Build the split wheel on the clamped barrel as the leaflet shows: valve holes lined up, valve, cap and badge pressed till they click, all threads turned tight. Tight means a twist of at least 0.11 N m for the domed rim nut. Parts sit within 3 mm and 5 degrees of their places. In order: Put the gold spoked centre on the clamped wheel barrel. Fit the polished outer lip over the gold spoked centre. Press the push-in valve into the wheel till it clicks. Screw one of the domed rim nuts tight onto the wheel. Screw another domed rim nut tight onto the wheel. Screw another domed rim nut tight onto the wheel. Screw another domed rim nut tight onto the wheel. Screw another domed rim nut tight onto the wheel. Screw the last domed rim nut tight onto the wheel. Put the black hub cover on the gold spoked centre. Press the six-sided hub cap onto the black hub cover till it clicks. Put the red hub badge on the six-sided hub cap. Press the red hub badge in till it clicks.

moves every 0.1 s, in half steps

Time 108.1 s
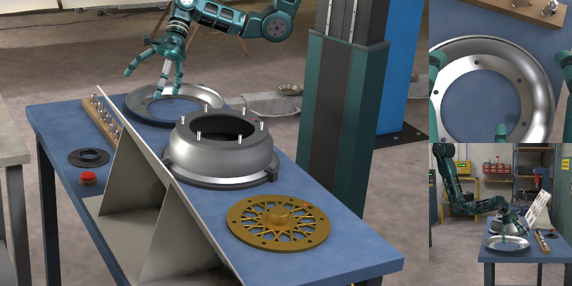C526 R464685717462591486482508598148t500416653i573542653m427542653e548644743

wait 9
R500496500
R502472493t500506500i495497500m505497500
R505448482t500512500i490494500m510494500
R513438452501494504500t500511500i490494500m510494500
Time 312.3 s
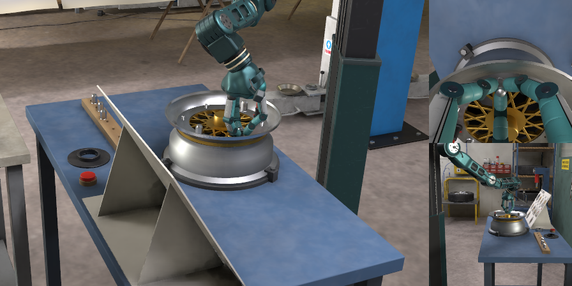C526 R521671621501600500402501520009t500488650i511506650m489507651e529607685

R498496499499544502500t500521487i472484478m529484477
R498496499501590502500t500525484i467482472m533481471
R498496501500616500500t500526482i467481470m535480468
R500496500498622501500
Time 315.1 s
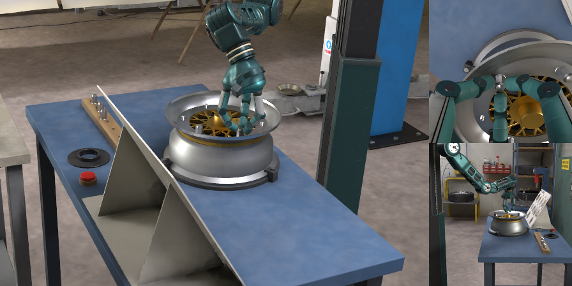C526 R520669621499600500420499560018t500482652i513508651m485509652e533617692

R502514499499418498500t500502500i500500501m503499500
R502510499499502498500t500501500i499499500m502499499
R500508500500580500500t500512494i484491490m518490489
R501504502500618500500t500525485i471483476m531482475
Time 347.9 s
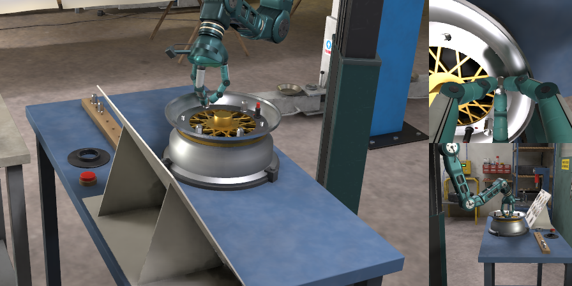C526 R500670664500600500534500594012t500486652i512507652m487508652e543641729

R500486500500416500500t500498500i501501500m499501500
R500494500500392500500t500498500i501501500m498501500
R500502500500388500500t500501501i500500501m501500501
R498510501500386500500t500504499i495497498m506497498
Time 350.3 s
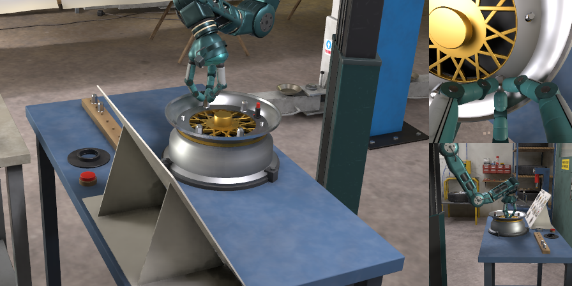C526 R501669664500600499427501568008t500488650i510506650m489507650e531635721

hold
R498514501502546499500
R498514501502590499500
R501514502502614499500
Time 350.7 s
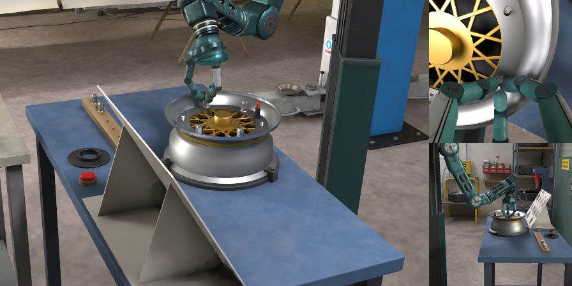C526 R500669664500600499459501591008t500488650i510506650m489507650e533637724

R501514502500616500500
R500514500500618500500
R500512500500610500500t500501500i498499499m502499499
R500506500501570502500i499500500m501500500
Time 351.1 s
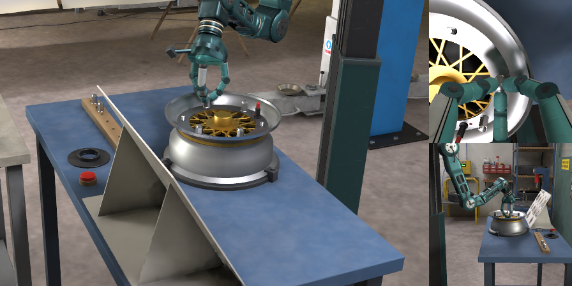C526 R500669665500600499533501594009t500488650i510506650m489507650e541640728

R500498500501522502500t500499500i501500500m499500500
R500496500500462500500t500499500i501501500m499501500
R500496500500416500500t500498500i502501500m498501500
R498498501501394502500t500498500i502501500m498501500
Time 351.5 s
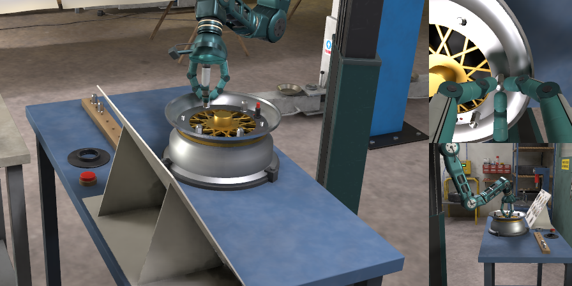C526 R501669665500600500499500600012t500486651i512507650m487507650e540640728

R498500501501388502500t500500502i501501502m499501502
R498508499500386500500t500501502i499500502m500500502
R499516498499394498500t500497501
R499514498499432498500t500500499i500500501
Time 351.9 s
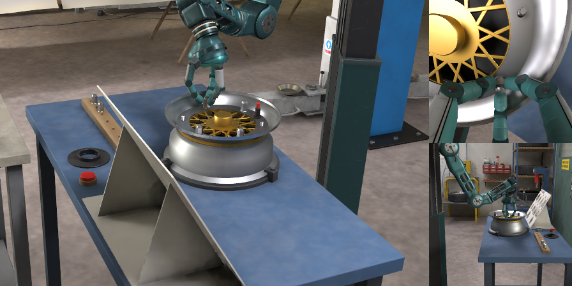C526 R501671665499600500430500572015t500484653i513507653m486508652e532636723

R500506500499482498500t500512494i487492492m513492492
R498500501500542500500t500524488i474485481m525485482
R501500502500586500500t500524486i472484477m529484477
R501498502500610500500t500520489i477487483m524486483
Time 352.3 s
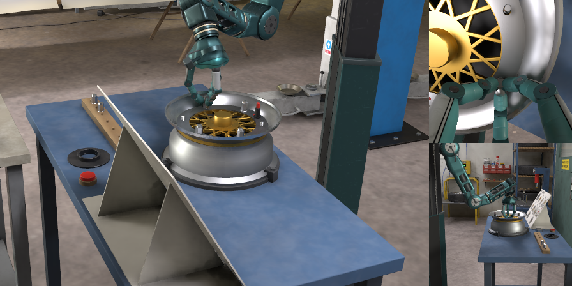C526 R500671664500600500459500591009t500488651i510506651m488507651e534637724

R501498502500614500500t500521488i476486481m525485481
R501498502498616501500t500522486i474485479m527485479
R500496500499608502500t500518490i479488485m522487485
R500490500499570502500t500506497i492496496m508495496
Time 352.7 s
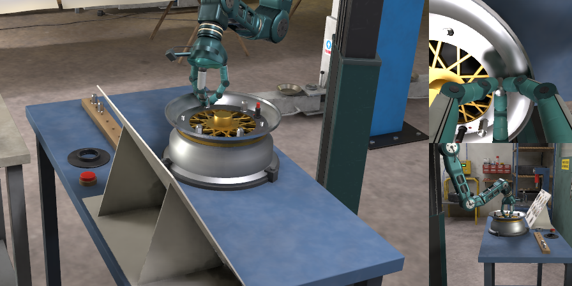C526 R500671665500600500534500594009t500488651i510506651m488507651e542641729

R500484500499520502500t500499500i501500500m499500500
R500482500501460502500t500499500i501501500
R500486500500414500500t500498499i501501499m499501499
R500496500500392500500i501501499m498501499
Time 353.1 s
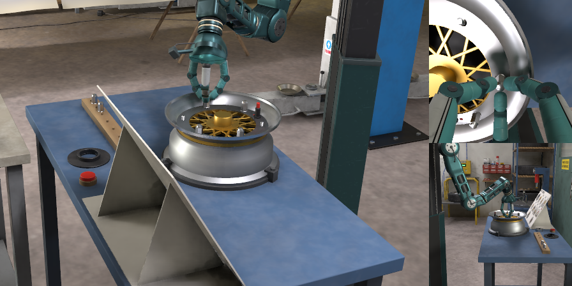C526 R501668665500600500500500600013t500485651i512507651m487508651e540640728

R500502500500388500500t500501501i499500501m500500501
R498510501500386500500m501499502
R498516499500392500500
R500514500501432498500t500500499m500500499
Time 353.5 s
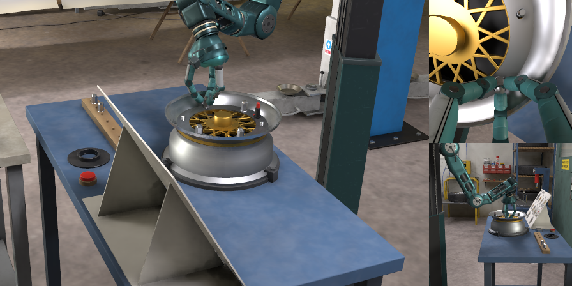C526 R500670664499600499430500572013t500485653i512507653m486508653e532636723

R500506500501482498500t500506496i493496495m507496495
R501502502500542500500t500507497i491495495m509495495
R501500502500586500500t500508497i490494495m510494495
R501500502500608500500t500509497i490494495m511494495
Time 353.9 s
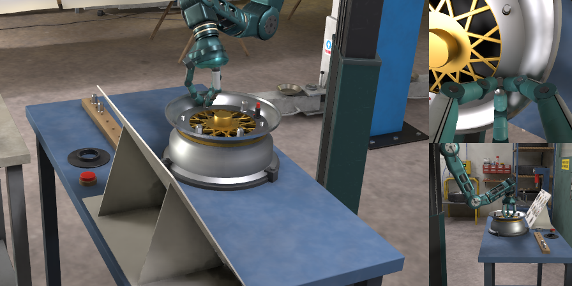C526 R500671664500600500460500592011t500487652i511506652m487507652e534637725

R501500502500614500500t500510496i489494494m511493494
R501500502498614501500t500510495i488493493m512493493
R500500500498606501500t500508496i490494495m510494495
R502492499499568502500t500503499i497498499m503498499
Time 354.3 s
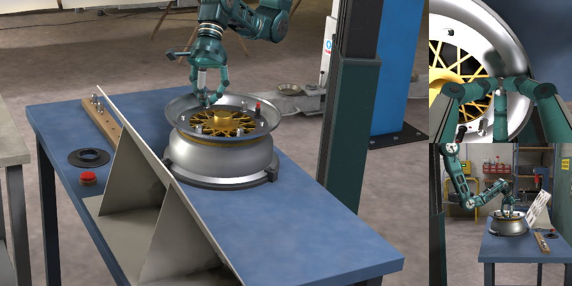C526 R500671665500600500534500594010t500487652i511506652m487507652e542641729

R502486499501520502500t500499500i501500500m499500500
R500486500500460500500t500499500m499501500
R500488500500414500500t500498499i501501499m498501499
R500496500500392500500t500497500i501501499m498501500
